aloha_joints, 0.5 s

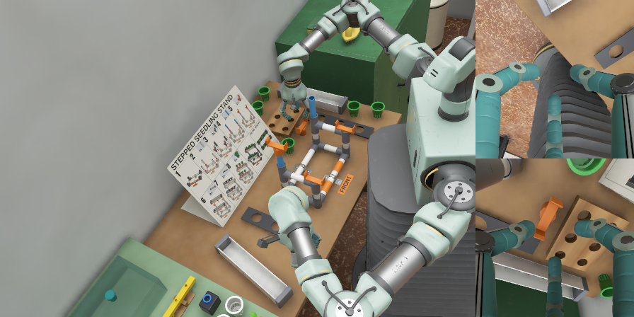R joints 108 63 -122 106 -112 86 -136, 453 -386 118, 1 -1 -100, 88 -48 1, 51, tips 0 -33 147, 29 17 147, -29 17 147. L joints 89 52 -80 121 -127 122 -10, 412 238 201, -2 0 -100, 80 -60 -2, 40, tips 0 28 146, 24 -14 147, -24 -14 147. Torso joints 331. Base. Camera 287 826 1329, 23 -62 -75, -97 -12 -20
[1.553, 0.907, -1.393, 2.113, -2.211, 2.129, -0.167, 0.28, 0.000, 0.028, 0.146, 0.024, -0.014, 0.147, -0.024, -0.014, 0.147, 1.887, 1.102, -2.133, 1.845, -1.954, 1.500, -2.381, 0.36, 0.000, -0.033, 0.147, 0.029, 0.017, 0.147, -0.029, 0.017, 0.147, 0.331, 0.000, 0.000, 0.000]

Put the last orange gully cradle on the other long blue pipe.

[1.553, 0.907, -1.393, 2.113, -2.211, 2.129, -0.167, 0.28, 0.000, 0.027, 0.146, 0.024, -0.014, 0.147, -0.024, -0.015, 0.147, 1.807, 1.117, -2.141, 1.855, -1.985, 1.417, -2.372, 0.36, 0.000, -0.033, 0.147, 0.030, 0.017, 0.147, -0.029, 0.016, 0.147, 0.331, 0.000, 0.000, 0.000]
